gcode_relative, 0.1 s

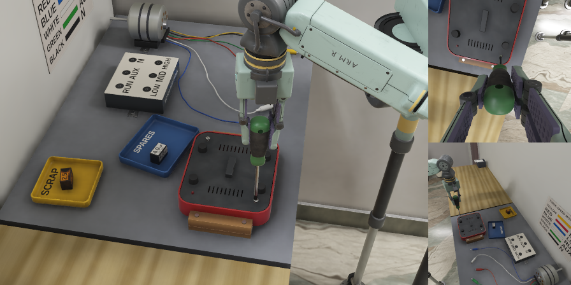R 522 162 226, 0 0 -100, -100 4 0, 31. Base. Camera 659 885 886, -6 -73 -68, -100 8 0

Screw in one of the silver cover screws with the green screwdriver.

G91 G1 X0.0 Y0.0 Z0.0 A0.0 B0.0 C11.4 S0.7
